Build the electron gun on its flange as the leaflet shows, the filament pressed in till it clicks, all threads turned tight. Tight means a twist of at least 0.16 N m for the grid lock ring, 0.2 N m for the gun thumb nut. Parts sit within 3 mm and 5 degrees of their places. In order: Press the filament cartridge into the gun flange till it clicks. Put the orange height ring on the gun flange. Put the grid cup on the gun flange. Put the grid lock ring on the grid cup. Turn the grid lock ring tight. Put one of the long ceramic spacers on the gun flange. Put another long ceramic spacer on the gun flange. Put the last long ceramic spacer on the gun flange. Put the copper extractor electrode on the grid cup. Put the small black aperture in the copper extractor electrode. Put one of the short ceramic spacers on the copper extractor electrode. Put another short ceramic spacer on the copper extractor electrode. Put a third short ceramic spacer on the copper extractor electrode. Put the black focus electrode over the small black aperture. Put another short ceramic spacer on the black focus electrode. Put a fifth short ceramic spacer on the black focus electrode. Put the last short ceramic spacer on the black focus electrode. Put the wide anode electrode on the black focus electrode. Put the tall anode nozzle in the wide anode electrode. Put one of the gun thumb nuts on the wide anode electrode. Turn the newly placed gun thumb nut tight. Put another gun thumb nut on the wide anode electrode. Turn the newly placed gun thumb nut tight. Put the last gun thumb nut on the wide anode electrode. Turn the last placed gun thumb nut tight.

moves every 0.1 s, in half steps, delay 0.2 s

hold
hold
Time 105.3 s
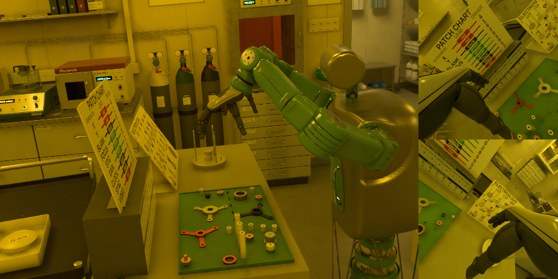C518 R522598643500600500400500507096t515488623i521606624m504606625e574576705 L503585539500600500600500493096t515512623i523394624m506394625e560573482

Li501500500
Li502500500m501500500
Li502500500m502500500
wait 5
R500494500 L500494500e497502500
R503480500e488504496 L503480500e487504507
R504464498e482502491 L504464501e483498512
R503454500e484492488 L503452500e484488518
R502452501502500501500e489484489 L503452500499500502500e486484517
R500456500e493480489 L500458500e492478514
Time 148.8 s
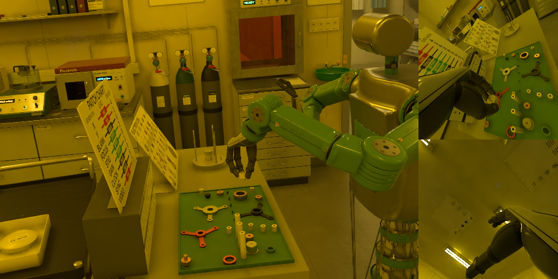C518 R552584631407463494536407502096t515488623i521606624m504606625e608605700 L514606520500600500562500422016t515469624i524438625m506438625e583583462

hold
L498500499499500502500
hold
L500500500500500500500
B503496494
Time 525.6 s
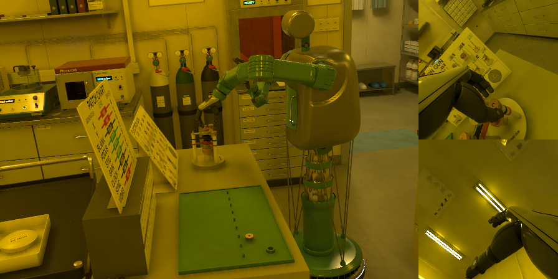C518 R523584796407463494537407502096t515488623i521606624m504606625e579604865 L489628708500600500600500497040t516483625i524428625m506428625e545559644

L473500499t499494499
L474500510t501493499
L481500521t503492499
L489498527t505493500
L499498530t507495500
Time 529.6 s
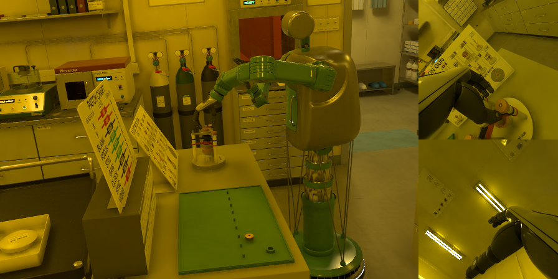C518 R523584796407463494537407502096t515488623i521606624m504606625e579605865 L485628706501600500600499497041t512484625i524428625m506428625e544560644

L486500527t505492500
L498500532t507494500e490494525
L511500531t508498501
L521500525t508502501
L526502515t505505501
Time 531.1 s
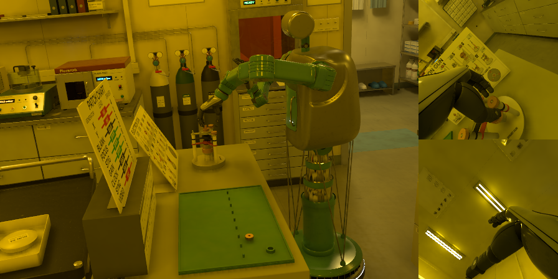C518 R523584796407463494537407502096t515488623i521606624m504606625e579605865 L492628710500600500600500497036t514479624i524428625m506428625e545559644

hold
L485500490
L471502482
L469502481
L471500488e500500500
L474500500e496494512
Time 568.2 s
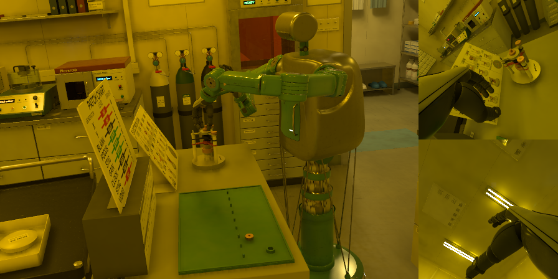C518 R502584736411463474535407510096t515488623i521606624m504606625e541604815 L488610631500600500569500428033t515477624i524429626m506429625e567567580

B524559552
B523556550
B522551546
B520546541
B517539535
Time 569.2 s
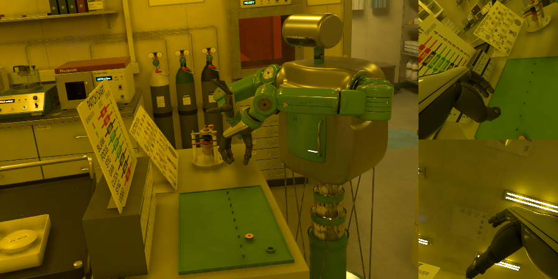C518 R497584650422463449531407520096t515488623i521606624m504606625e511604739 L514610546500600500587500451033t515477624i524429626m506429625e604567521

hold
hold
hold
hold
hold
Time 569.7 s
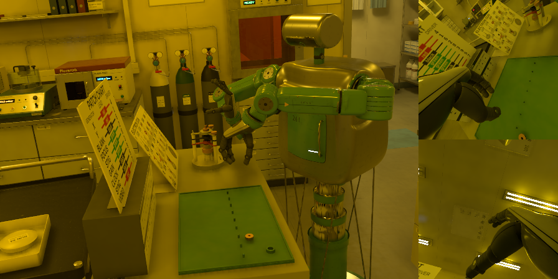C518 R496584651422463449531407520096t515488623i521606624m504606625e511604739 L514610547500600500587500451033t515477624i524429626m506429625e604567522

L501510496500494500500
L502524491500486500500
L504542485500476500500
L505556481500468500500
L507564478500464500500
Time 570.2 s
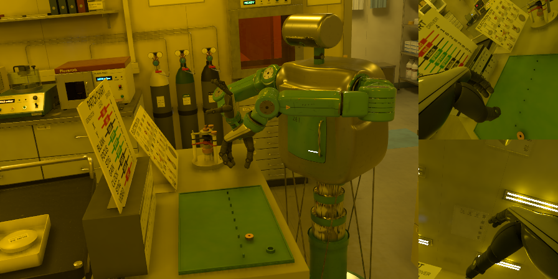C518 R496584651422463449531407520096t515488623i521606624m504606625e511604739 L514615545500600500592500460033t515477624i524429626m506429625e606568521

L506566477500462500500
L506566477500462500500e511508496
L506564477500462500500
L506564477499462502500
L506566477499462502500
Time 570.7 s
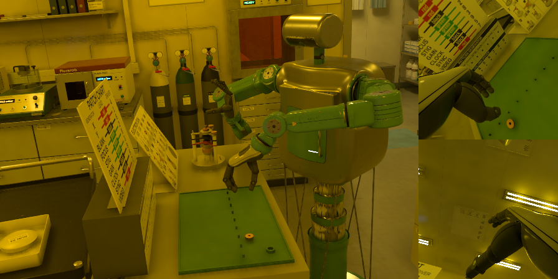C518 R496584651422463449531407520096t515488623i521606624m504606625e511604739 L516632539500600500600500494033t515477624i524429626m506429625e609572519

L506566477500462500500
L505564478500462500500
L505560478500464500500
L505554481500468500500
L504540485500476500500
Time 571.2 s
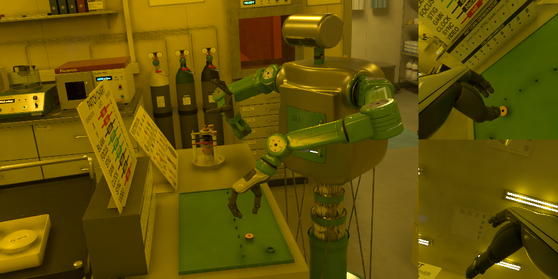C518 R496584651422463449531407520096t515488623i521606624m504606625e511604739 L517650533500600500596500528033t515477624i524429626m506429625e608580519

L502524491499486502500
L501510496499492502500
Le497494500
hold
hold
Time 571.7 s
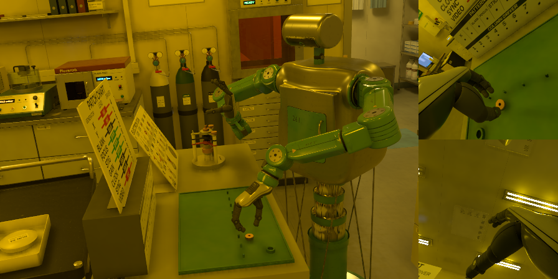C518 R496584651422463449531407520096t515488623i521606624m504606625e511604739 L518656530499600500592500540033t515477624i524429626m506429625e607583520

L500512500
L500522500501502498500
L500534500
L500538500
L502532501
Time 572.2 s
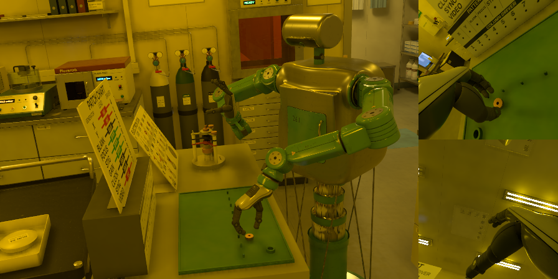C518 R496584651422463449531407520096t515488623i521606624m504606625e511604739 L518660530500600500592500539033t515477624i524429626m506429625e606585520

L500520500
hold
hold
L500500500
hold
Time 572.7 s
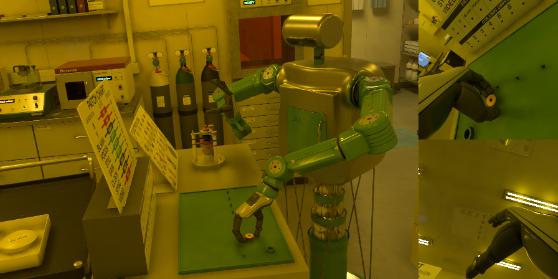C518 R496584651422463449531407520096t515488623i521606624m504606625e511604739 L518665531500600500592500539033t515477624i524429626m506429625e605588521

Lt500498500i500504500m500502500
Lt500496500i500506500m500505500
Li500506500
Lt500496500i500506500m500505500
Lt500496500i500506500m500505500
Li500506499m500505500
Lt499496500i500507499m500505500
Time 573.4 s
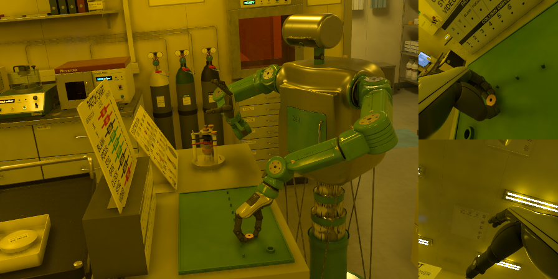C518 R496584651422463449531407520096t515488623i521606624m504606625e511604739 L518665530500600500592500539020t516472624i524438626m506436625e605588521

Lt500498499i500502499m500501499
Lt501492498i499503499m500502499
Lt501488497i499504499m500503498
L500496500t501488497i499505498m500504498
L500480500t501488497i499507498m500506498
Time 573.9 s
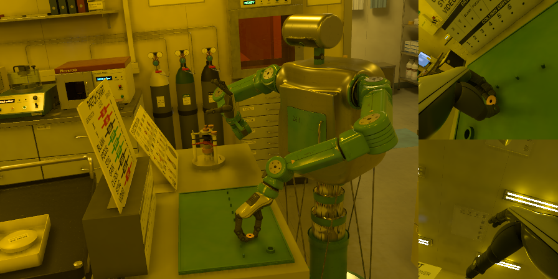C518 R496584651422463449531407520096t515488623i521606624m504606625e511604739 L518665530500600500592500539017t515470624i524440626m506437625e605588521

L498462499500496500500
L500444500500484500500
L500430500498472499500e496466499
L500424500498464499500e492460501
L499424502500462500500e486462504
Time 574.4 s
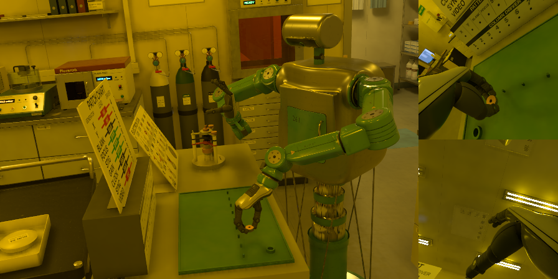C518 R496584651422463449531407520096t515488623i521606624m504606625e511604739 L518654530500600500587500549016t515470624i524441626m507438625e606583520

L499424502500462500500
L500424500500462500500
L500424500500462500500
L498424499500462497500
L500424500500462497500e468458518
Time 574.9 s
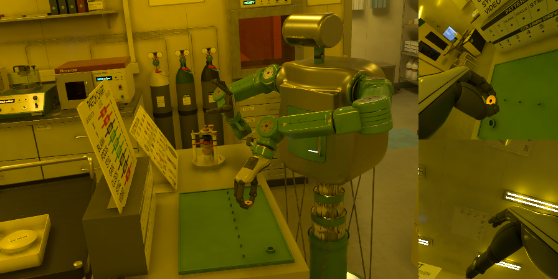C518 R496584651422463449531407520096t515488623i521606624m504606625e511604739 L518633530499600500564500577016t515470624i524441626m507438625e602574522

L499426502500462500500e472454519
L499430502500464500500e471462521
L500436500500468500500
L500454500498476499500
L498470499498486499500
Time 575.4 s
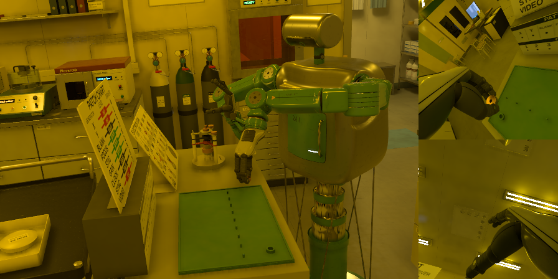C518 R496584651422463449531407520096t515488623i521606624m504606625e511604739 L518613530500600500533500594016t515470624i524441626m507438625e595564526

L500488500500494500500
L500496500500498500500
hold
hold
Lt502488497 B499499499
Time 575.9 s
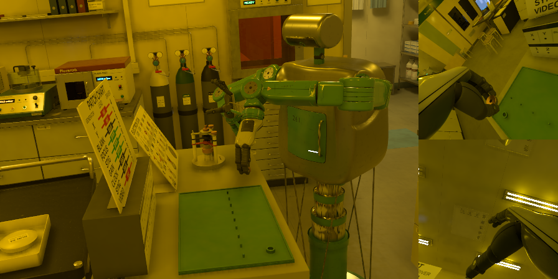C518 R496584651422463449531407520096t515488623i521606624m504606625e511604739 L517610530500600500529500596016t515470624i524441626m507438625e593562527

B497493491
B491482475
B485471458
B479462446
B476457439
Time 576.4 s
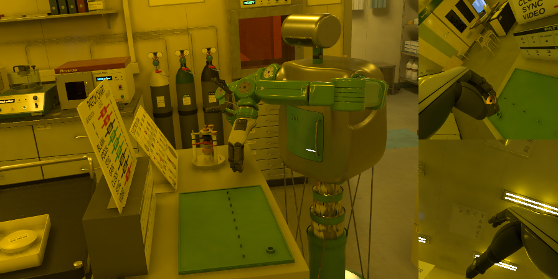C518 R496584666419464455532407518096t515488623i521606624m504606625e517604754 L508611545500600500536500593016t516470624i524441626m507438625e584562537

B475456437
B477459440
B481465449
B486474462
B492486479
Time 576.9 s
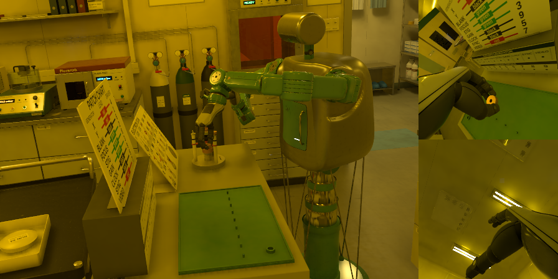C518 R503584719410463474535407510096t515488623i521606624m504606625e542604798 L487610598500600500556500583016t516470624i524441626m507438625e558562572

B498494490
B501490486
B502477470
B502464453
B502455442
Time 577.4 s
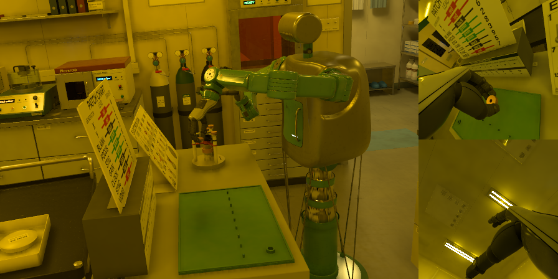C518 R506584739408463484536407506096t515488623i521606624m504606625e552604812 L478610620500600501564500577016t516470624i524441626m507438625e549562585

B502451436
B501451436
B501455441
B501463451
B501474466
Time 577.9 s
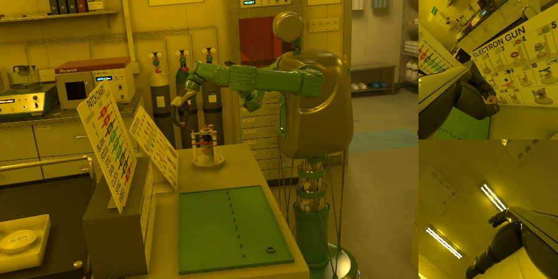C518 R514584785407464504536407499096t515488623i521606624m504606625e577604848 L461610675500600500579500561016t516470624i524441626m507438625e521562628

B501487483
hold
hold
hold
hold
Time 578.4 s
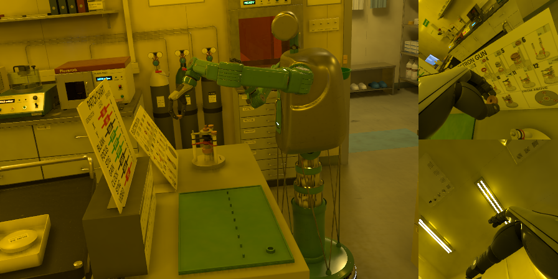C518 R519584798407463510536407496096t515488623i521606624m504606625e586604857 L458610691500600500583500556016t516470624i524441626m507438625e515562641

hold
hold
hold
hold
hold
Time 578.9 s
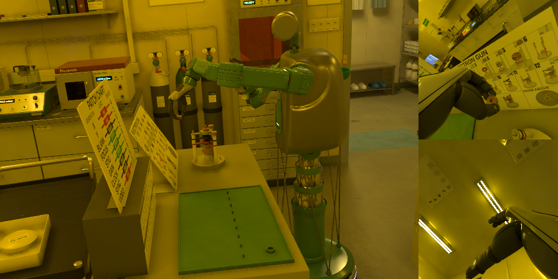C518 R519584798407463510536407496096t515488623i521606624m504606625e585604857 L459610691500600500583500556016t516470624i524441626m507438625e515562641

L503502500500494500500
L507506501500488500500
L512510504500478500500
L516514505500470500500
L518516506500466500500e492496527
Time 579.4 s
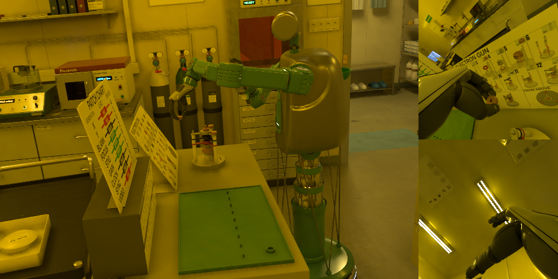C518 R519584798407463510536407496096t515488623i521606624m504606625e585604857 L460612692500600500576500565016t516470624i524441626m507438625e514563643

L519518505500464500500e494482531
L521516506500462500500e493484535
Re500496500 L521514506500464500500e496484535
L519518505498464499500e497486533
L519516505498464499500e498488532
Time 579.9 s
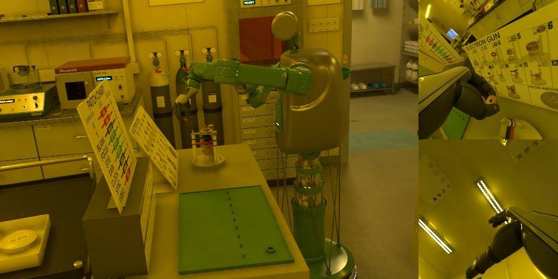C518 R519584798407463510536407496096t515488623i521606624m504606625e585604857 L465616693500600500553500585016t516470624i524441626m507438625e513560651

L519516505500464500500e499486530
L519516505500464500500e501486528
L516512505500468500500e501486528
L516514505500472500500e500490526
L512510504500478500500e500494520
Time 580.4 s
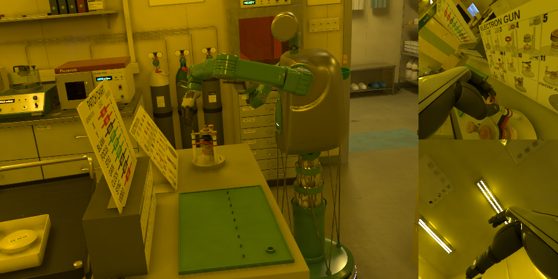C518 R519584798408463510536407496096t515488623i521606624m504606625e585604857 L470620694500600500523500597016t516470624i524441626m507438625e512556659

L507506501500486500500e499496514
hold
hold
hold
L498502499
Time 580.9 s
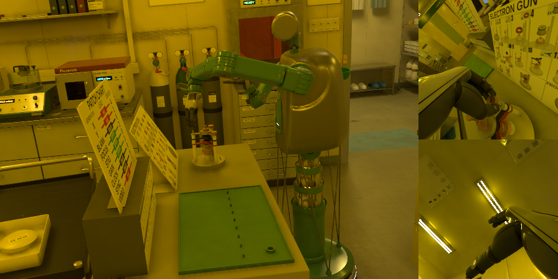C518 R519584798407463510536407496096t515488623i521606624m504606625e585604857 L472622695500600500511500599016t516470624i524441626m507438625e512555662

L498506499
L500512497
L498516499
L500516500
L500514500
L500510500
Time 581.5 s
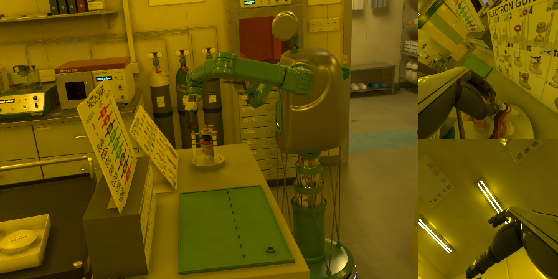C518 R519584798407463510536407496096t515488623i521606624m504606625e585604857 L472625695500600500512500599016t516470624i524441626m507438625e512557662

hold
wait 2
L501502498
L501506498
L500508500
L500508500500502497500
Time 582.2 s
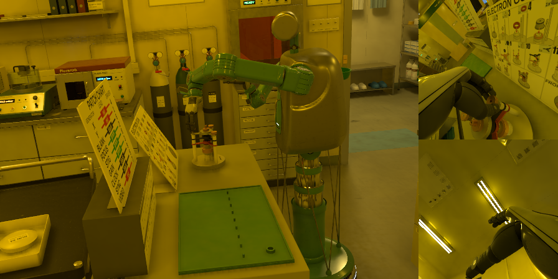C518 R519584798407463510536407496096t515488623i521606624m504606625e585604857 L472627694500600500512500599016t516470624i524441626m507438625e512558661

L500504500500514497500
L500502500500530500500
L501502498502544501500e508480473
L501500498500552500500
L500500500500556500500
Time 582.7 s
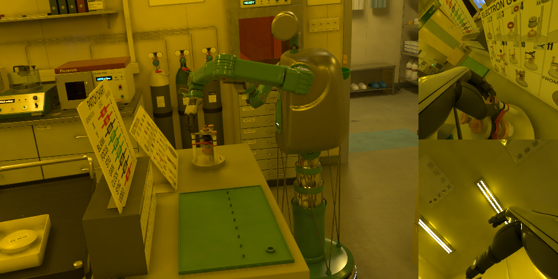C518 R519584798407463510536407496096t515488623i521606624m504606625e585604857 L472628694500600500526500596016t517471624i524441626m507438625e512557658

L500502500500556500500
L501502498500550500500
L501500498500538500500
L501500498500522500500t498488497
hold
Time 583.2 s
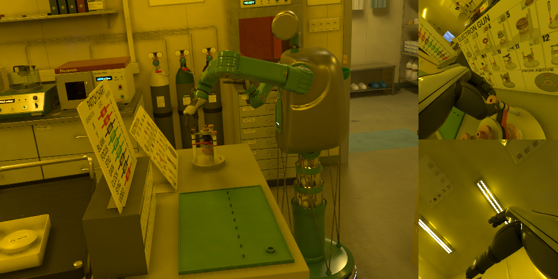C518 R519584798407463510536407496096t515488623i521606624m504606625e585604857 L472628694500600500568500573016t518471624i524440626m507439625e515554649

hold
Lt499491498i499504499m499504499
Lt500497499i500501499m500501499
Lt500501500i500499500m500499500
Lt500501500i500499500
Lt500502500i500498500m500498500
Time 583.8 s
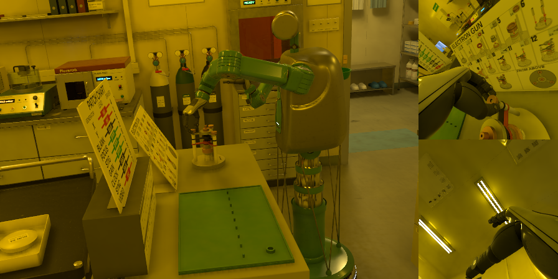C518 R519584798407463510536407496096t515488623i521606624m504606625e585604857 L472628694500600500573500569019t518472624i525439626m507437625e515554648

Lt500502500i500498500m500497500
Lt499506500i500493500m500494500
Lt498507500i499490500m500492500
L499500502t498505500m500494500
Lt498501500i499496500
Re499506504 L498500499
